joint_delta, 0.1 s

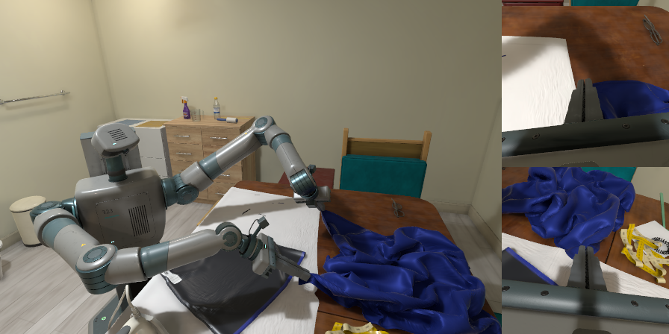R joints 91 -17 -82 63 -115 44 27, 662 438 838, 39 74 -54, 88 -47 0, 2. L joints -15 124 1 103 87 -99 -28, 403 717 857, -32 63 -71, 75 63 22, 2. Torso joints 412. Camera 1193 14 1446, -83 41 -36, 46 89 -4

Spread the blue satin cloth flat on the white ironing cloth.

R504500503500504504499498 L502503502498503497496499 T521
